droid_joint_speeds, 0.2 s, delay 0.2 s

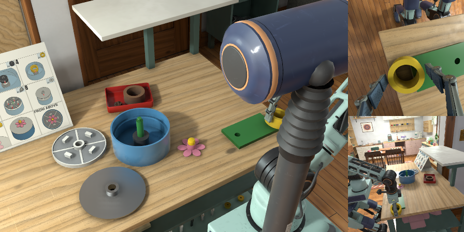R joints 96 48 66 102 -35 68 -19, 343 -314 44, 0 23 -97, -1 97 23, 93. Torso joints 222. Camera -370 543 932, 65 -40 -64, -53 -85 -1

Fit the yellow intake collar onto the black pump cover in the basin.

[-0.01, 0.01, 0.00, 0.00, 0.00, 0.00, 0.00, 0.62, -0.001]
